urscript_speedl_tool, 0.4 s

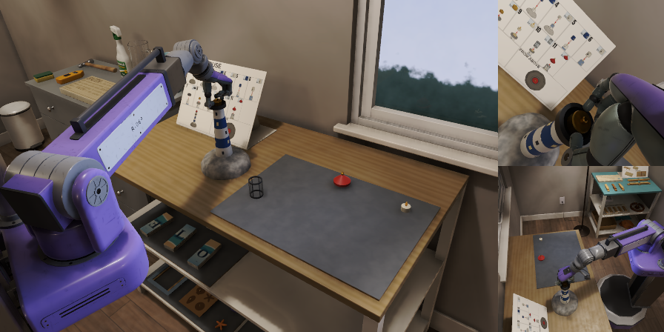R -148 518 1193, 0 100 -2, 58 1 81, 17, tips 17 22 105, 17 73 105, 7 36 84, -8 30 75, -18 31 66. Camera 1565, -5 54 84, 100 9 0

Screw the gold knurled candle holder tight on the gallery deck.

speedl(in_tool([0.002, 0.005, 0.001, -0.02, 0.00, -1.83]), a=5)
rq_move(208)
set_thumb([0.000, 0.000, 0.000])
set_index([0.000, 0.000, 0.000])
set_middle([0.000, -0.001, 0.003])
set_ring([0.000, 0.000, 0.000])
set_little([0.002, 0.000, 0.000])
